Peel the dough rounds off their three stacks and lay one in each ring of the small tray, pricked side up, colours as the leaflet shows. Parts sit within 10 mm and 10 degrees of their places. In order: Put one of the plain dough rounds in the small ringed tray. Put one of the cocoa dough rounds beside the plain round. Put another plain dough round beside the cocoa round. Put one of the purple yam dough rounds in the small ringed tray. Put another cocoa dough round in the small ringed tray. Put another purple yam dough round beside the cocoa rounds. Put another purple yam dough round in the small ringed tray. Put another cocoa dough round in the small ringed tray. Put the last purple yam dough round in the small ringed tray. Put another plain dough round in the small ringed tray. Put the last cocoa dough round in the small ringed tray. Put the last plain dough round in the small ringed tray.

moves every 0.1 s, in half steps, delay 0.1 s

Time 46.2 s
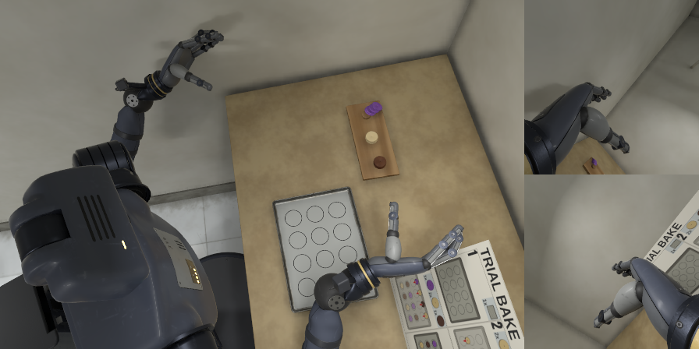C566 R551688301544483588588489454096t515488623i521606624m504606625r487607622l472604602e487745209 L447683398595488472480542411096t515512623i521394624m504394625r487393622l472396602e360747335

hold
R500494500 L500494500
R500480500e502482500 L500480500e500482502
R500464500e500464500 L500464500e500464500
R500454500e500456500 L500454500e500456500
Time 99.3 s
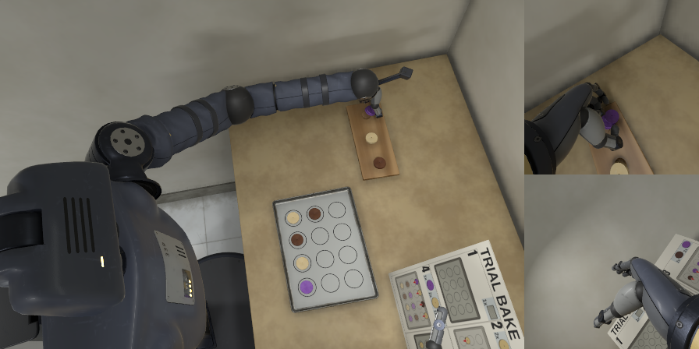C566 R560675249563483576576489435096t515488623i521606624m504606625r487607622l472604602e467726176 L551758406530593478504476403030t516484607i516422607m506457574r490460566l479461559e457706381

hold
L500500500
hold
L500502500t501498499i501504500
L500512500t501496499i501505500
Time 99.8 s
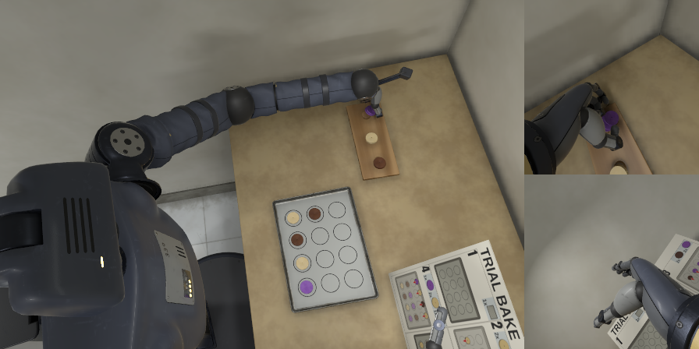C566 R560675249563483576576489435096t515488623i521606624m504606625r487607622l472604602e467726176 L551759407530593479504476403029t516484607i516423607m506457574r490460566l479461559e457706381

L500522498t501495499i501505500
L498522496502502500500t500495500i500505500
L496516498t500497500i500505500
L496510498t500498500i500505500
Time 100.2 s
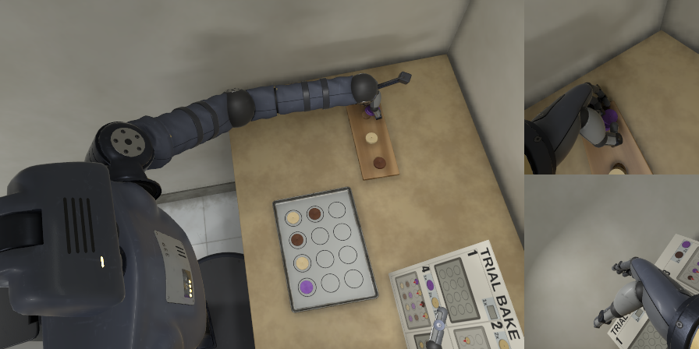C566 R560675249563483576576489435096t515488623i521606624m504606625r487607622l472604602e467726176 L550763406530593479503477403019t516478606i517430607m506457574r490460566l479461559e456707380

Li501505500
Lt501497500i501505500
Lt501496500i501505500
Lt500499499i500501499
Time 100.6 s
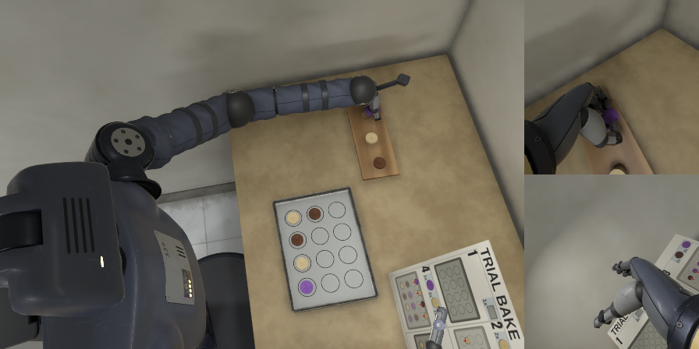C566 R560675249563483576576489435096t515488623i521606624m504606625r487607622l472604602e467726176 L550764406530593479503477403016t517477607i518434608m506457574r490460566l479461559e456708380

Lm500500498r500500498l500500498
L502496502m500500497r500500497
L504490502t500498500i500503500l500500498
L504480502i500503500m500500498r500499498l501499498e503488508
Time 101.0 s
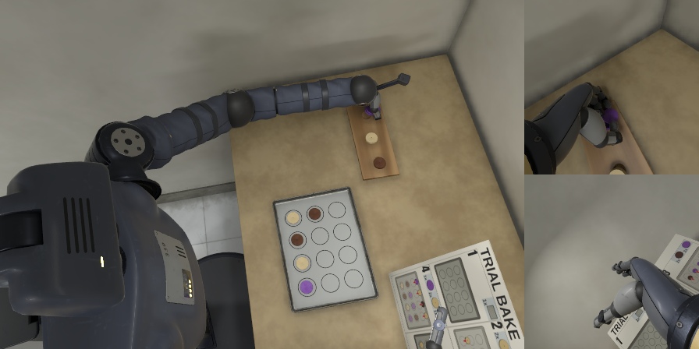C566 R560675249563483576576489435096t515488623i521606624m504606625r487607622l472604602e467726176 L551763406530593479503477403016t517476606i517434608m506457571r490460563l478461557e457707380

L502474502
L500474502m500499498
L500478500r500500499
L500486500
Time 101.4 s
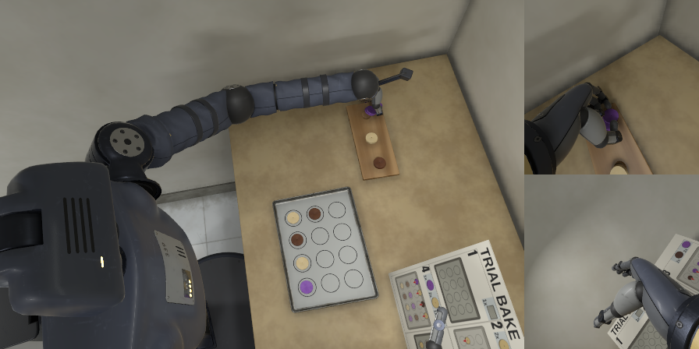C566 R560675249562483576576489435096t515488623i521606624m504606625r487607622l472604602e467726176 L551757407530593479503477403015t517475607i517434608m506456569r490459562l479460556e457705382

hold
hold
hold
L497496492
L490492479
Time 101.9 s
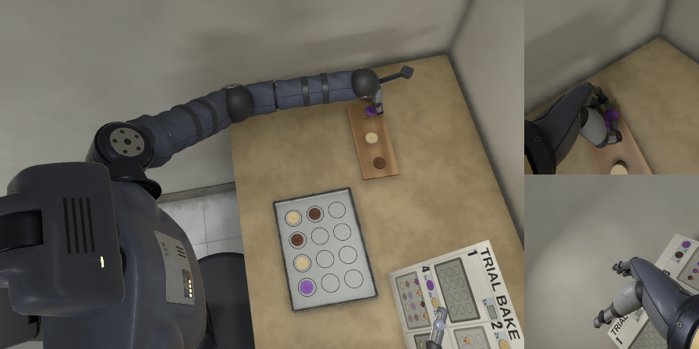C566 R560675249563483576576489435096t515488623i521606624m504606625r487607622l472604602e467726176 L551757407530593479503477403015t517475607i517434608m506456569r490459561l479460556e457705382

L481492464498504494500
L474494450497508488500
L468494439493514481500
L465494429492520477500
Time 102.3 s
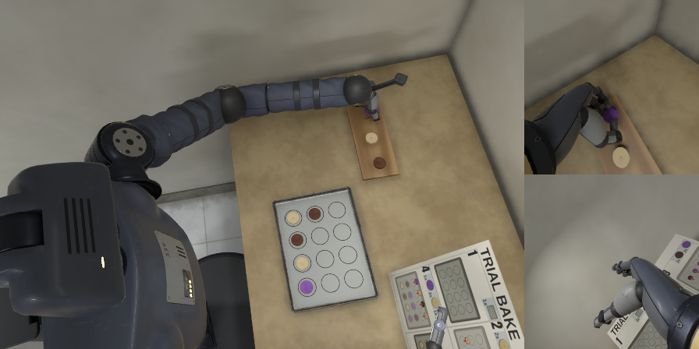C566 R560675249562483576576489435096t515488623i521606624m504606625r487607622l472604602e467726176 L547755397535591477497476403015t517475607i517434608m506456569r490459561l479460556e446710385

L460496423494524475500e420522522
L458498419494524475500e422516518
L458498415496526478500t500498499i501504498e429514513
L457498411497528480500
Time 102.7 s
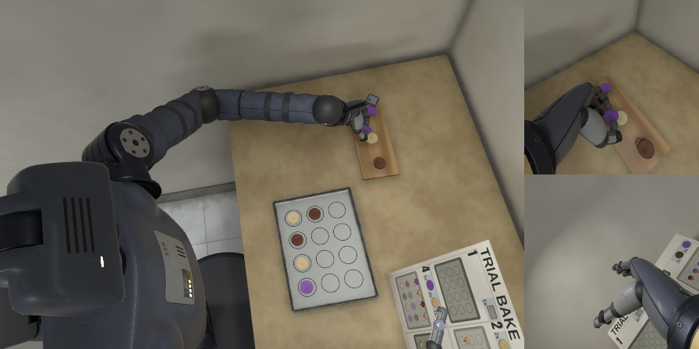C566 R560675249562483576576489436096t515488623i521606624m504606625r487607622l472604602e467725176 L539754382544583467479474406015t517475607i517435608m506456569r490459561l479460556e433714388

L455500410499528482500
L455502410501526484500
L457502409505526486500
L457504411507528490500e470508496
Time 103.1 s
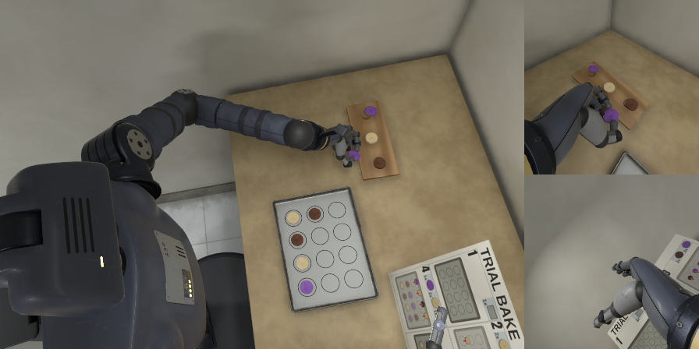C566 R560675249562483576576489435096t515488623i521606624m504606625r487607622l472604602e467726176 L529754359548577457455480413014t517475607i518435608m506456569r490459561l479460556e418718388

L457506411511528493500e478508494
L457506411512528495500e485512489
L455508408514526499500e493518483
L455510410518526501500e500520478
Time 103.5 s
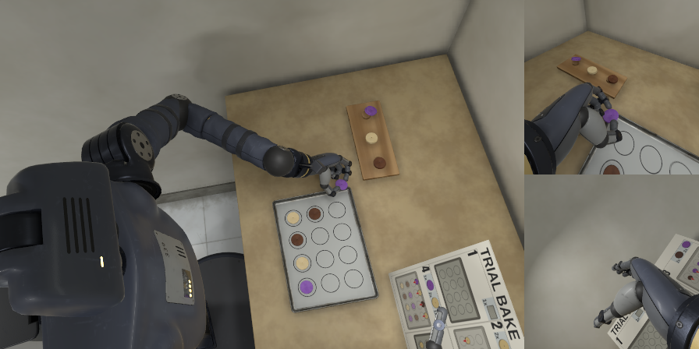C566 R560675249562483576576489435096t515488623i521606624m504606625r487607622l472604602e467726176 L519755340542578454437490423014t517474607i518435608m506456569r490459561l479460556e415721386

L458514415520526501500e506522474
L464518421520522503500e510524473
L469522432514516503500
L474524444508510503500
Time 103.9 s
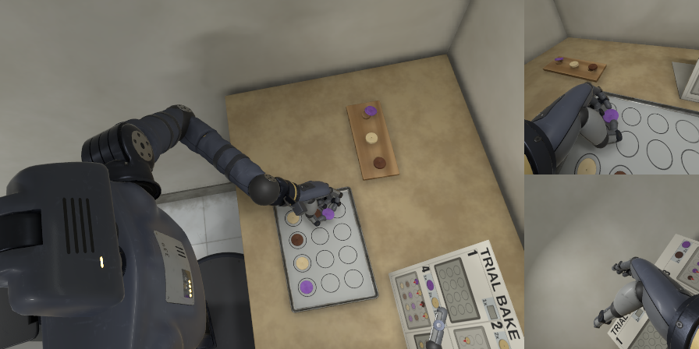C566 R560675249563483576576489435096t515488623i521606624m504606625r487607622l472604602e467726176 L510758323534585459425498434014t517474606i518435608m506456569r490459561l479460556e416725381

L479528460
L486530475502502500500
L493526487
L496518496
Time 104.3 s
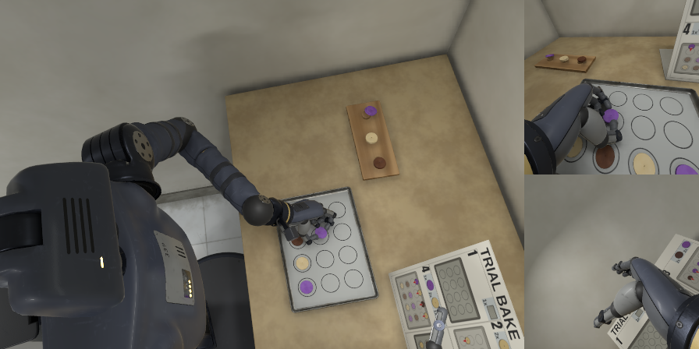C566 R560675249563483576576489435096t515488623i521606624m504606625r487607622l472604602e467726176 L506764314531587461422500437014t517474606i518435608m506456569r490459561l479460556e415729375

L498510498
hold
hold
hold
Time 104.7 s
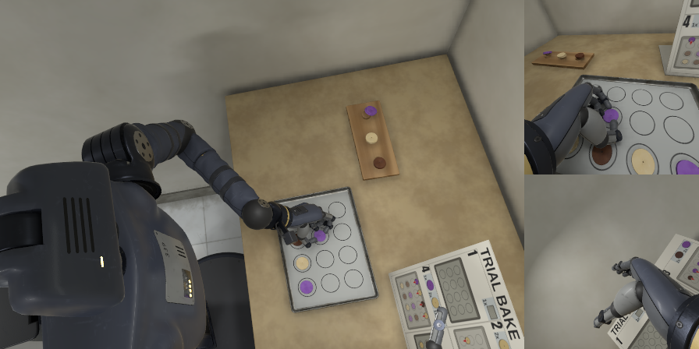C566 R560675249563483576576489435096t515488623i521606624m504606625r487607622l472604602e467726176 L505766313531587461422500437014t517474606i518435608m506456569r490459561l479460556e414730375

Lt499499500i500501500
Lt499500500i500501500
Lt500502500i500498500
Lt500504500i500497500
Lt500505500i499493500m500500501r500500501
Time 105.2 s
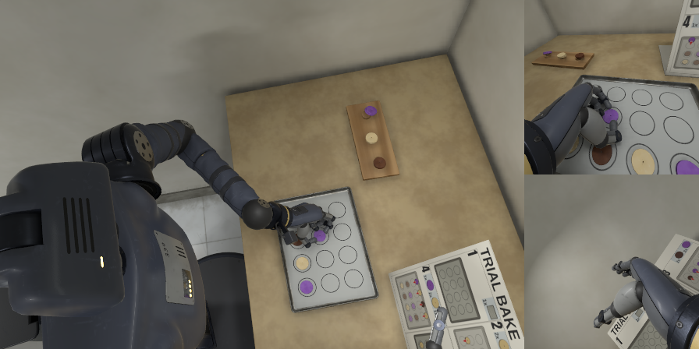C566 R560675249563483576576489435096t515488623i521606624m504606625r487607622l472604602e467726176 L505766313531587461422500437017t517476607i518433608m506456569r490459561l479460556e414730375

Lt499508501i499489500m500500503r500500502l500500502
Lt499506500m500501504l500501502
Li499495500r500500502l500501503
Lm500500502r500500502
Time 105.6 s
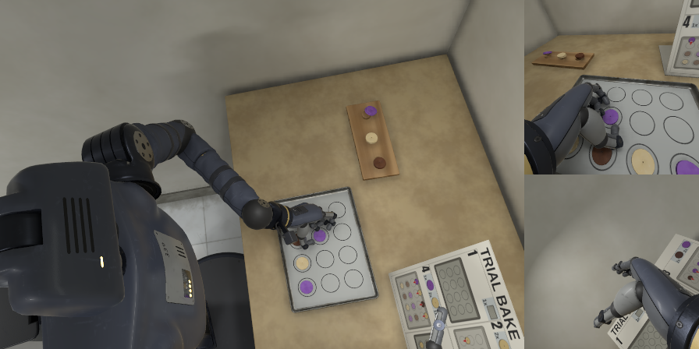C566 R560675249563483576576489435096t515488623i521606624m504606625r487607622l472604602e467726176 L505766313531587461422500437029t516484607i516423608m506457573r490459564l479461558e414730375

hold
L502494504m500500501r500501501
L503482508r500501501
L510474521496496500500
L519470542490490497500e502480528
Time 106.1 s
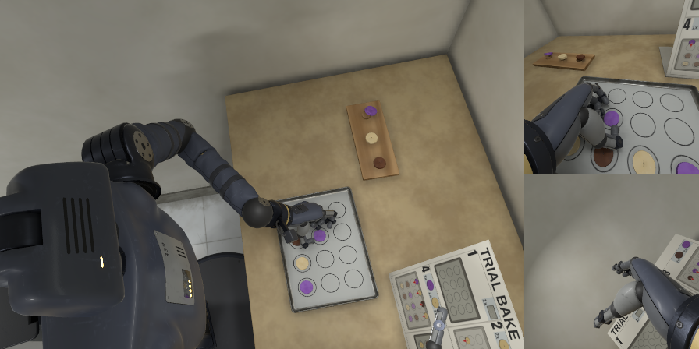C566 R560675249563483576576489435096t515488623i521606624m504606625r487607622l472604602e467726176 L506764315532586461422500437029t516484607i516423608m506457574r491460566l479461559e415729376

L529470564484484497500
L538474581480478497500
L543480589478474496500
L545484594480472499500
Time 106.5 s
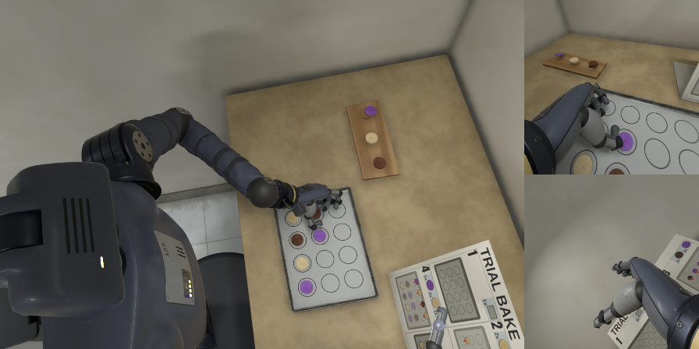C566 R560675249562483576576489435096t515488623i521606624m504606625r487607622l472604602e467726176 L513758329540580455432493427029t516484607i516423608m506457574r491460566l479461559e413723383

L545486596484470503500e510478525
L545488596487470507500e520478522
L545492596489470509500e525484514
L545494594493472512500e533488509
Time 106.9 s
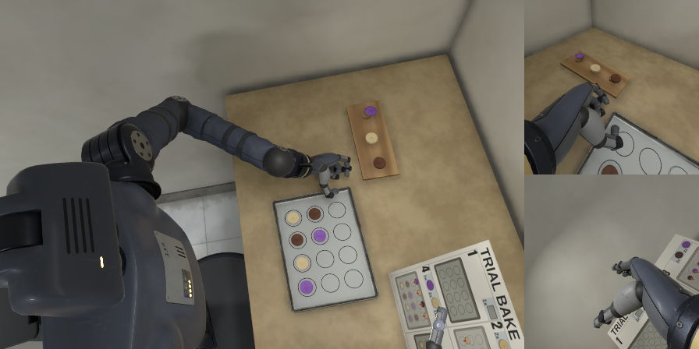C566 R560675249563483576576489435096t515488623i521606624m504606625r487607622l472604602e467725176 L524755350547576456450482415029t516484607i516423608m506457574r491460566l479461559e417719388

L545494594497472516500e544488505
L545496594499470518500e554488500
L545498592501472520500
R500500500 L543498589504472524500
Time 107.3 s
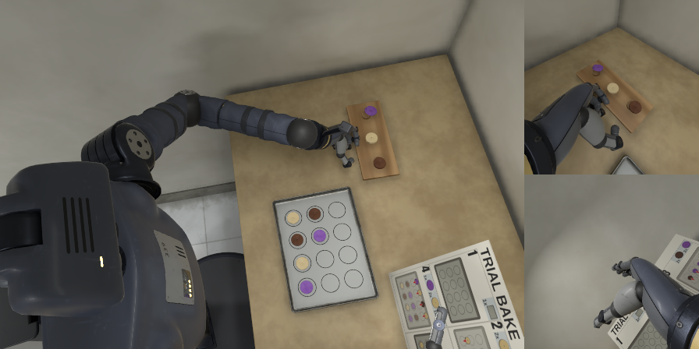C566 R560675249563483576576489435096t515488623i521606624m504606625r487607622l472604602e467726176 L534754372547581463472474408029t516484607i516423608m506457574r491460566l479461559e428716388

L542500585506474527500
L540502581508476527500
L537504575508478525500
L533504567507484519500
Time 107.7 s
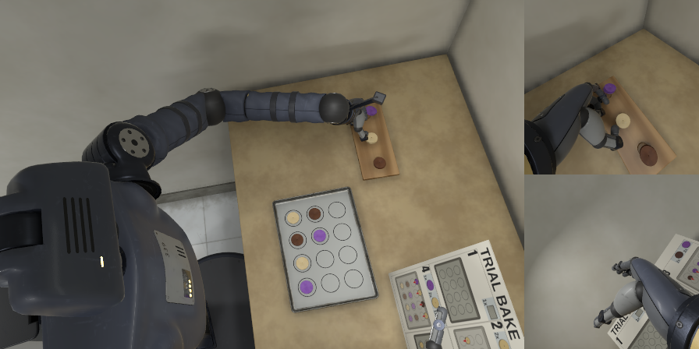C566 R560675249563483576576489435096t515488623i521606624m504606625r487607622l472604602e467726176 L542755391536590475495475403029t516484607i516423608m506457574r491460566l479461559e445711385

L528506558505490512500
L522510552
L517512537
L510514523
